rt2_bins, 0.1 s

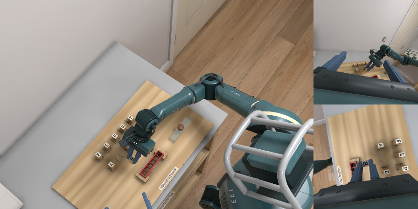R 484 -49 103, 13 39 -91, 96 -30 1, 19. L 412 167 314, 64 -76 -7, -75 -65 10, 110. Base. Camera 224 457 1628, 15 -44 -89, -94 -34 1

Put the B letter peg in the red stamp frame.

0 116 131 127 128 128 128 255 128 128 128 128 128 128 0 128 128 128
